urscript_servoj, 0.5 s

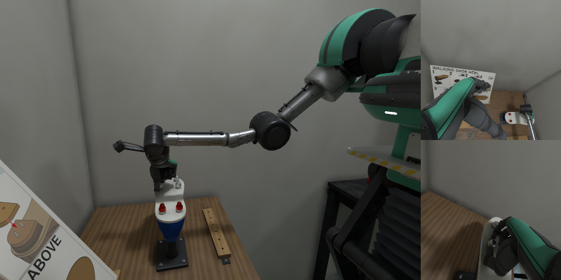R joints 38 11 -8 55 -23 -99 100, 530 -382 169, 0 0 -100, -23 -97 0, 8, tips 17 32 107, 18 64 108, 6 45 63, -10 43 56, -22 42 51. L joints 71 18 -25 100 57 -105 85, 499 30 645, -4 -73 -68, -93 -22 29, 96, tips 15 12 123, 21 -106 124, 4 -106 125, -13 -107 122, -28 -104 102. Torso joints 428. Base. Camera 514 262 494, -23 -94 -24, -97 23 2
servoj([0.6573, 0.1843, -0.1322, 0.9595, -0.4063, -1.7305, 1.7429]) # right
rq_move(234) # right
set_thumb([0.017, 0.032, 0.107]) # right
set_index([0.018, 0.064, 0.108]) # right
set_middle([0.006, 0.045, 0.063]) # right
set_ring([-0.010, 0.043, 0.056]) # right
set_little([-0.022, 0.042, 0.051]) # right
servoj([1.2318, 0.3130, -0.4365, 1.7390, 0.9901, -1.8411, 1.4894]) # left
rq_move(0) # left
set_thumb([0.015, 0.012, 0.123]) # left
set_index([0.021, -0.106, 0.124]) # left
set_middle([0.004, -0.106, 0.125]) # left
set_ring([-0.013, -0.107, 0.122]) # left
set_little([-0.028, -0.104, 0.102]) # left
set_torso([0.428])
set_base([0.000, 0.000, 0.0000])

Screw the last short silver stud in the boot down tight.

servoj([0.2833, 0.5239, -0.2044, 1.4860, 0.0887, -1.2265, 0.8503]) # right
rq_move(222) # right
set_thumb([0.017, 0.029, 0.106]) # right
set_index([0.018, 0.066, 0.108]) # right
set_middle([0.006, 0.044, 0.068]) # right
set_ring([-0.010, 0.041, 0.059]) # right
set_little([-0.021, 0.040, 0.054]) # right
servoj([1.2332, 0.3126, -0.4367, 1.7372, 0.9898, -1.8411, 1.4889]) # left
set_base([0.000, 0.000, 0.0002])
